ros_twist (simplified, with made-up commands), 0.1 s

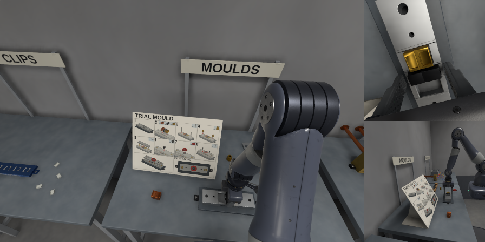R 367 50 51, 0 0 -100, -99 -14 0, 60. Base. Camera 21 173 796, 70 17 -69, 24 -97 0

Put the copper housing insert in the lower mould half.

twist: {linear: {x: -0.004, y: 0.004, z: 0.030}, angular: {x: 0.01, y: 0.00, z: 0.09}}
gripper: {position: 0.061}
cmd_vel: {linear: {x: 0.000, y: 0.000}, angular: {z: 0.00}}
